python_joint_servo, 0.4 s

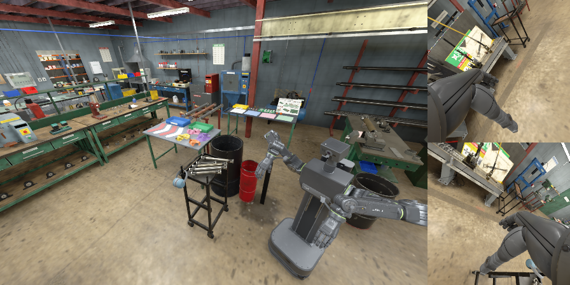R joints 160 44 -127 97 112 -75 43, 489 -219 1286, 0 0 -100, 100 0 0, 81, tips 13 -10 103, 18 89 104, 3 90 105, -11 90 102, -24 88 86. L joints 142 38 -120 97 100 -68 54, 550 165 1205, 0 0 -100, -100 0 0, 81, tips 13 10 103, 18 -89 104, 3 -90 105, -11 -90 102, -24 -88 86. Torso joints 704. Base. Camera 1198 195 1990, -51 -69 -51, -80 61 -2
right.servo_j([2.785, 0.767, -2.216, 1.701, 1.950, -1.310, 0.753])
right.gripper.move(0.081)
right.move_thumb(0.013, -0.010, 0.103)
right.move_index(0.018, 0.089, 0.104)
right.move_middle(0.003, 0.090, 0.105)
right.move_ring(-0.011, 0.090, 0.102)
right.move_little(-0.024, 0.088, 0.086)
left.servo_j([2.472, 0.666, -2.096, 1.692, 1.738, -1.191, 0.940])
left.gripper.move(0.081)
left.move_thumb(0.013, 0.010, 0.103)
left.move_index(0.018, -0.089, 0.104)
left.move_middle(0.003, -0.090, 0.105)
left.move_ring(-0.011, -0.090, 0.102)
left.move_little(-0.024, -0.088, 0.086)
torso.move(0.704)
base.move(0.000, 0.000, 0.000)

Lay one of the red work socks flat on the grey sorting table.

right.servo_j([2.786, 0.769, -2.216, 1.703, 1.950, -1.311, 0.753])
left.servo_j([2.473, 0.666, -2.096, 1.694, 1.738, -1.191, 0.942])
base.move(0.109, 0.009, -0.072)
